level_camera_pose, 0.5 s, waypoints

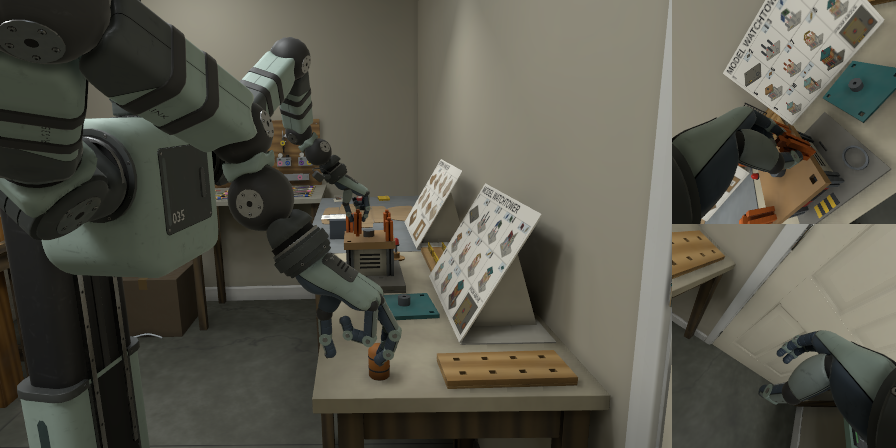R 13 264 528, -1 100 1, 98 1 -22, 44, tips 13 11 105, 20 68 106, 5 68 105, -8 34 56. L 47 275 1312, 0 100 0, -100 0 3, 8, tips 13 -25 105, 13 -54 105, 5 -37 60, -8 -34 53. Base. Camera 1267, -1 22 98, 100 4 0
R503566382499600501598501478044t500500500i500500500m500500500r500500500 L512569578500600500400500503008t500500500i500500500m500500500r500500500 B500500500

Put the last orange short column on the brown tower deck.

R503566382499600501598501478045 L506571586500600500400500504004t500497499i500502499
